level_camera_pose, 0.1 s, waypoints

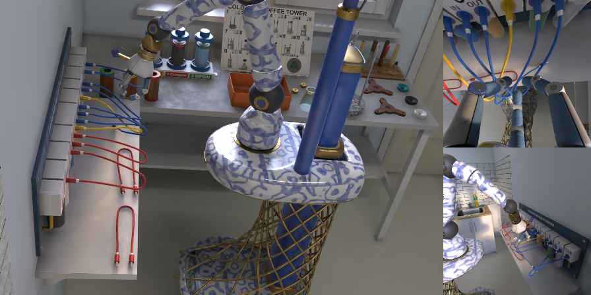R -163 1041 1642, -34 93 -11, 48 27 84, 22, tips 0 -19 147, 16 9 147, -16 10 147. Base. Camera 1253, 9 59 80, 99 -14 0
R459760660466593489548527584022t500500500i500500500m500500500 B500500500

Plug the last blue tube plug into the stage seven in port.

R462760662468594493559526576021
